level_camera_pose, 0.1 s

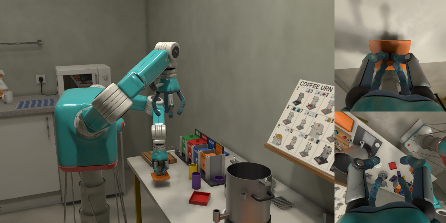R -1 306 1218, 0 100 0, -17 0 99, 60, tips 0 -37 123, 36 0 123, 0 36 123, -36 0 123. L -51 717 1625, 1 100 1, 85 0 -52, 12, tips 0 11 123, 12 0 122, 0 -14 123, -13 0 123. Base. Camera 784, -1 24 97, 100 2 0
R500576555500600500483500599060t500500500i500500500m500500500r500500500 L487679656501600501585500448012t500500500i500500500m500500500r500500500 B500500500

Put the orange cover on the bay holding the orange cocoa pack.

L490672665500600501576501435000t500484490i481500488m500524485r525500485
